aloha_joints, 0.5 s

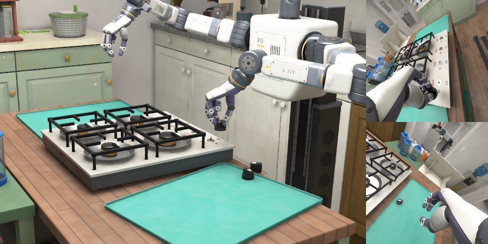R joints 108 78 -86 107 82 -77 30, 529 -397 265, 0 0 -100, 100 0 0, 21, tips 15 28 124, 24 65 125, 6 65 125, -10 41 65, -21 39 60. L joints 84 64 -81 128 86 -58 6, 438 151 135, 0 1 -100, -53 85 0, 8, tips 15 -33 124, 23 -57 125, 6 -56 125, -10 -43 56, -22 -42 51. Torso joints 640. Base. Camera 1369 1450 628, -50 -81 -30, -85 52 1
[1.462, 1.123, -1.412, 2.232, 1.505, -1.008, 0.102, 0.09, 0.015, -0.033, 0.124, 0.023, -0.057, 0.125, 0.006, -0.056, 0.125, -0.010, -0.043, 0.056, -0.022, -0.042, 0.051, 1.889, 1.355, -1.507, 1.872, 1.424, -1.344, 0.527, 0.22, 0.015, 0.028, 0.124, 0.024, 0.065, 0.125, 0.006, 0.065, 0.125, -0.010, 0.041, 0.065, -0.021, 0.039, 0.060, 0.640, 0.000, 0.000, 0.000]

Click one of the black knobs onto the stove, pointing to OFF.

[1.465, 0.747, -1.438, 2.028, 1.679, -1.025, -0.249, 0.00, 0.016, -0.049, 0.118, 0.022, -0.048, 0.122, 0.006, -0.049, 0.122, -0.010, -0.043, 0.056, -0.021, -0.041, 0.052, 1.929, 1.355, -1.552, 1.872, 1.431, -1.336, 0.529, 0.22, 0.015, 0.028, 0.124, 0.024, 0.065, 0.125, 0.006, 0.065, 0.125, -0.010, 0.041, 0.065, -0.021, 0.039, 0.060, 0.640, 0.000, 0.000, 0.000]
